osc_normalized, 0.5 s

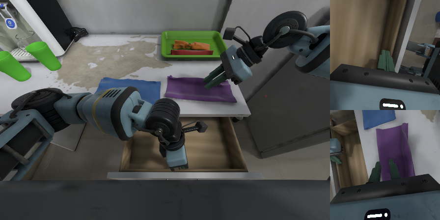R 543 -156 196, 3 57 -82, 100 -6 0, 24. L 292 -60 77, -34 -30 -89, -93 -1 36, 0. Base. Head 0 57. Camera 233 0 501, 54 0 -84, 0 -100 0

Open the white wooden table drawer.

[0.000, 0.000, 0.000, 0.000, 0.000, 0.000, 0.57, -0.277, 0.000, -0.008, -0.007, 0.174, 0.000, 0.91, 0.000, 0.000, 0.000, 0.000, 0.000]
